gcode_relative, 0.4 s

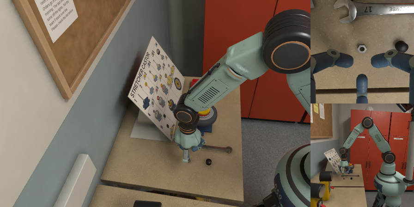R 386 -197 62, 0 0 -100, -61 79 -1, 30, tips 0 -23 133, 20 11 133, -20 11 132. Base. Camera 499 322 886, -2 -70 -71, -98 14 -11

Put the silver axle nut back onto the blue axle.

G91 G1 X-0.1 Y0.4 Z-28.4 A0.0 B0.0 C0.0 S30.2
